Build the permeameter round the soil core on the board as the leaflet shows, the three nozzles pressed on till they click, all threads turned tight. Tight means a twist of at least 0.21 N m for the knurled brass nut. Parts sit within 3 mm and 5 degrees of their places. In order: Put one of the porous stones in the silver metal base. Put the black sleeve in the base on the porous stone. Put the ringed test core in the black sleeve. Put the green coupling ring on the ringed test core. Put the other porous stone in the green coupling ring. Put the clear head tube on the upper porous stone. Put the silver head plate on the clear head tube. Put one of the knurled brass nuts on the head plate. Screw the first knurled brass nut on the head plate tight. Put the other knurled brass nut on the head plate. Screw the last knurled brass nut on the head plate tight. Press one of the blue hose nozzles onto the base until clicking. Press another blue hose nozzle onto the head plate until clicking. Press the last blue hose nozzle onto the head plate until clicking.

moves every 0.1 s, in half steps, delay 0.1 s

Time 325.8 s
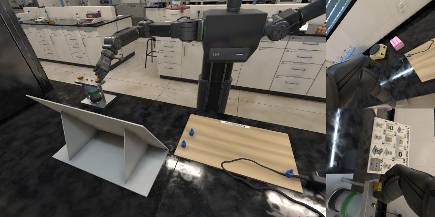C537 R414593438436574481530501405012t513523604i513557605m505536558r492533552l483533547e472555532 L644548374500600500510500599081t513510603i518411604m503410605r489410602l476412586e698511452

hold
Rt505540478i508459475m500500497r500500498l500500498
hold
Rm500501498r500500498l500501498
R502498498500510500500
R502498498498518500500
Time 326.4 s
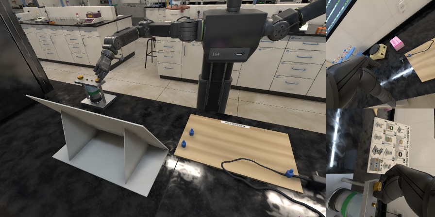C537 R414593438436575481530501404012t513523604i513558605m505537554r492533549l482533544e472555532 L644548374500600500510500599081t513510603i518411604m503410605r489410602l476412586e698511452

R502498498500526500500m500501499r500501499l500501499
R501498496500528500500
R502498498500522502500
hold
Rt507541477i507460477r499501499l500501500
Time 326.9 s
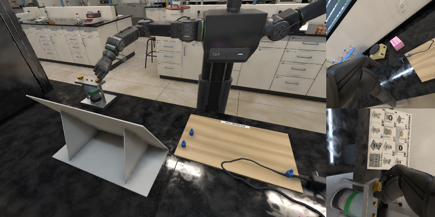C537 R414593438434574491515501401013t511522604i513557604m505538553r492534548l482534543e471553531 L644548374500600500510500599081t513510603i518411604m503410605r489410602l476412586e698511452

hold
hold
hold
R502498500500510500500
R502498498500520500500
R502498498500528500500
